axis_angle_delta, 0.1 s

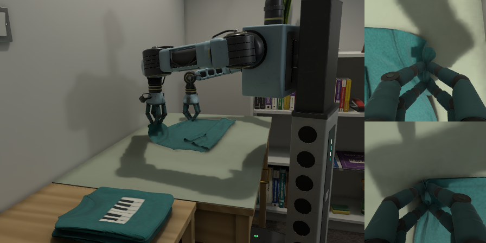R 574 -254 17, 0 0 -100, -97 -25 0, 0, tips 18 -7 132, 19 9 132, -19 13 131, -19 -3 131. L 544 71 76, 1 1 -100, 100 -9 1, 0, tips 19 8 131, 19 -7 132, -19 -5 132, -19 9 132. Base. Camera -332 1096 413, 56 -79 -25, -82 -58 -3

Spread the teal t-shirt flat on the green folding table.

right position: -0.8 -0.2 1.6; rotation: 0.53 -0.57 -0.62 0.4; thumb: 0.0 3.0 -2.0; index: 0.0 -4.1 -3.2; middle: 0.0 -4.0 -2.8; ring: 0.0 3.6 -3.1
left position: -1.9 -0.5 1.9; rotation: 0.12 -0.11 0.99 5.5; thumb: 0.0 -2.9 -1.9; index: 0.0 3.9 -3.2; middle: 0.0 4.0 -3.4; ring: 0.0 -4.0 -3.2
base: 0.0 0.0 0.0
